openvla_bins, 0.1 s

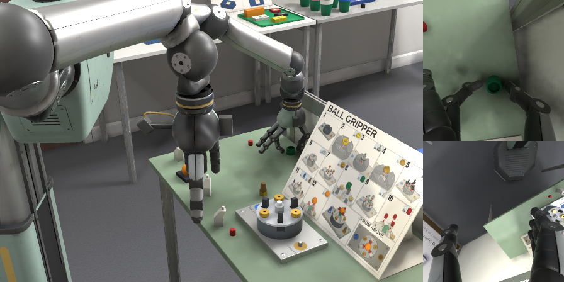R -19 78 935, 4 89 46, 5 -46 88, 126, tips 0 -75 145, 23 74 147, 0 74 147, -23 74 147. L 262 23 1823, 4 88 46, 99 -9 9, 38, tips 0 29 145, 23 -102 129, 0 -27 147, -23 -102 129. Base. Camera 897, -4 -89 -46

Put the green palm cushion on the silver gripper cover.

128 128 128 128 128 128 255 128 128 128 128 128 128 128 128 128 128 128 128 128 128 128 128 128 128 67 128 125 128 128 128 128 128 130 128 128 128 128 128 128 128
